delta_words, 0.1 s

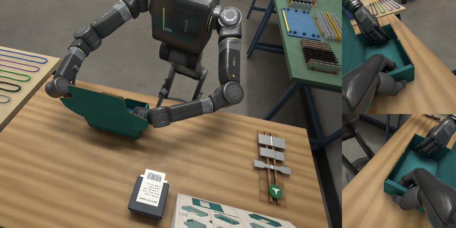R -310 730 558, -5 92 38, 98 12 -17, 5, tips 20 37 123, 21 57 124, 4 57 123, -13 56 122, -27 59 109. L -84 730 498, 12 90 41, 97 -1 -26, 4, tips 21 -37 123, 20 -56 124, 4 -57 124, -13 -59 120, -27 -58 109. Base. Camera 762, 4 82 57, 100 -5 0

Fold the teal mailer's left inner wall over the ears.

R right 1 down 5 tipaway 0 close 5t499504499i501498499m500499500r500499500l499500500 L down 5 away 1 tipaway 0 close 4t500495499i500503499m500502499r500499500l500500500 B500500500
